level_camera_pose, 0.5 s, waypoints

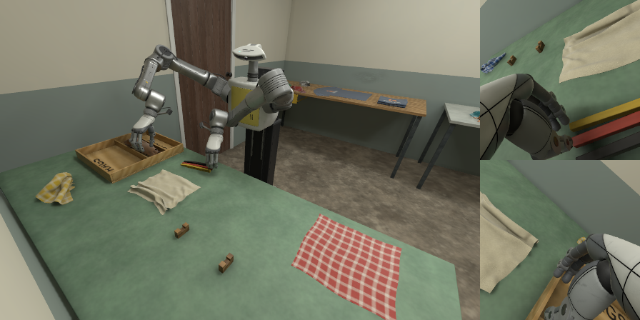R -438 473 936, -3 100 -5, -45 -5 -89, 44, tips 14 20 134, 25 81 135, 6 82 136, -11 82 131. L -124 550 915, 0 100 -1, 10 1 100, 15, tips 16 -35 134, 25 -66 135, 7 -66 135, -11 -67 132. Base. Camera 1410, 1 50 87, 100 -3 0
R390618484497600495455495411044t500500500i500500500m500500500r500500500 L469638479500600499510501600015t500500500i500500500m500500500r500500500 B500500500

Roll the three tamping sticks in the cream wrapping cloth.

Rm500499500r500499500 L455637484500600499523501597027t499507500i500493500m500493500r500493500
